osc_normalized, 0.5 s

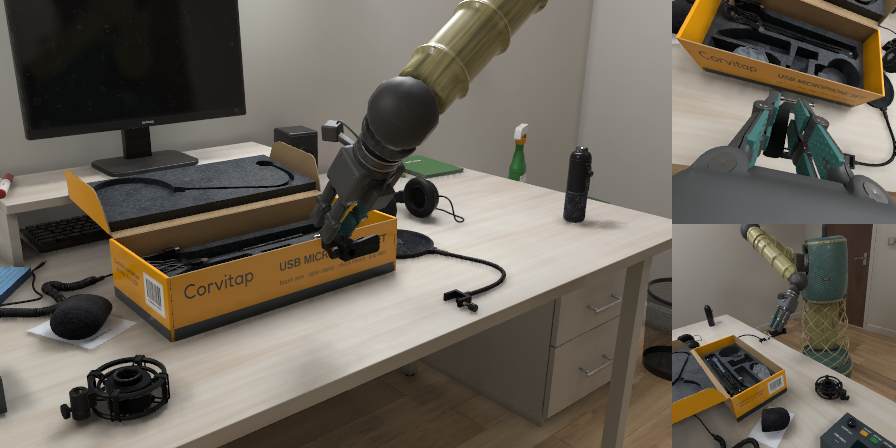R 875 -283 182, 42 -49 -77, -75 -67 1, 21. Camera 768 669 496, 10 -94 -32, -99 -11 0

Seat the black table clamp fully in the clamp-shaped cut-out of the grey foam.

[0.400, -0.545, 0.044, -0.120, 0.002, 0.027, 0.99]
